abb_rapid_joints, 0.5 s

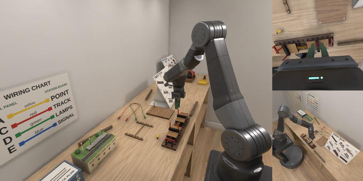R joints 37 38 87 0 54 -35, 414 -351 134, 1 0 -100, -5 -100 0, 20. Torso joints 479. Base. Camera 149 589 651, 49 -79 -38, -86 -51 -6
MoveAbsJ [37.2,38.4,87.2,0.1,53.9,-34.6], vmax, fine, tool0;
g_MoveTo 20.5;
Set_torso [479.4];
Set_base [0.0,0.0,0.0];

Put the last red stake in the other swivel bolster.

MoveAbsJ [36.4,42.3,78.3,0.8,55.8,-14.7], vmax, fine, tool0;
Set_base [0.1,0.0,0.0];
